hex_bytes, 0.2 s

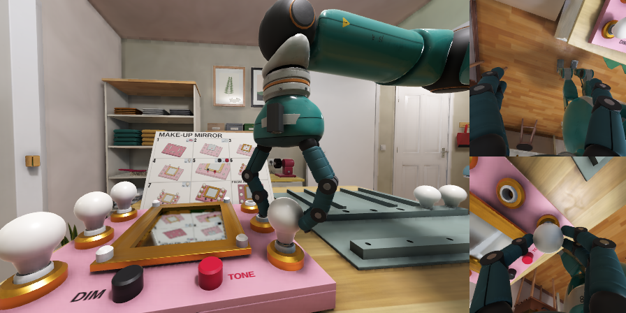R 68 79 211, 0 100 -1, 82 0 -58, 40, tips 0 -29 145, 12 28 146, -12 28 147. L -358 -42 14, 0 100 0, 94 0 34, 126, tips 0 75 145, 12 -74 147, -12 -74 147. Base. Head -20 2. Camera 176, 0 3 100, 100 0 0

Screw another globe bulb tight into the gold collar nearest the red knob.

8027FF80D7F4809D43CC1800800800800800800800800800800800800800800800000800800800800800800800800800800800800800800
